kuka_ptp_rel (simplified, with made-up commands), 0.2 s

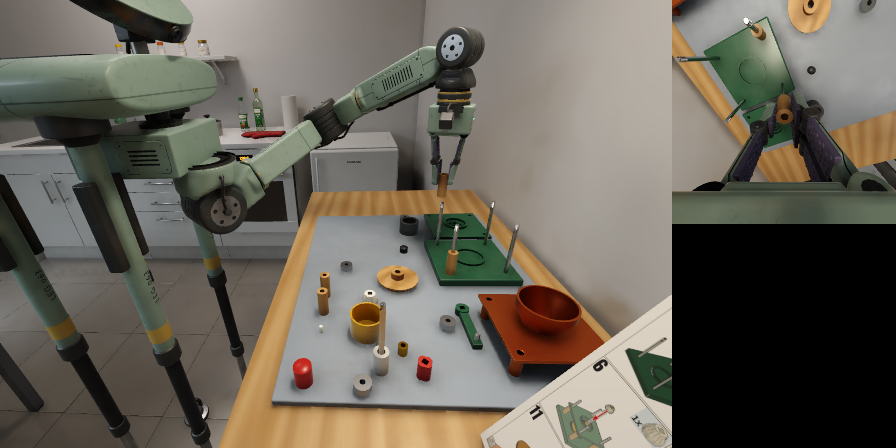R joints -50 111 69 81 71 113 74, 741 53 212, -1 -1 -100, -92 39 0, 18. Torso joints 611. Base. Camera 551 -617 429, -7 89 -45, 100 6 -4

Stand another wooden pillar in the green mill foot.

PTP_REL {A1 0.03, A2 -0.43, A3 0.44, A4 0.01, A5 0.45, A6 -0.43, A7 0.29}
GRIP(8.1)
